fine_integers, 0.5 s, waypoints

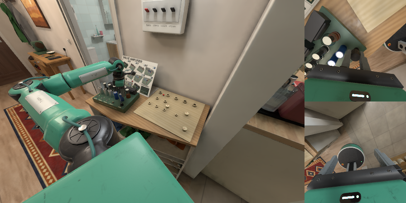R 550 -186 250, 0 0 -100, 0 -100 0, 110. L 305 656 148, 1 0 -100, -49 -87 -1, 24. Base. Head 52 40. Camera 105 69 569, 47 60 -64, 79 -62 0
55009,-18620,25020,31400,5,-29,11000,30455,65567,14786,-30338,7969,-191,2416,0,0,0,9064,6970

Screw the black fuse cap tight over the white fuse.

55119,-18600,24985,31393,5,-34,11000,27619,66001,11728,-30619,7013,-64,0,2,-5,1,9062,6970
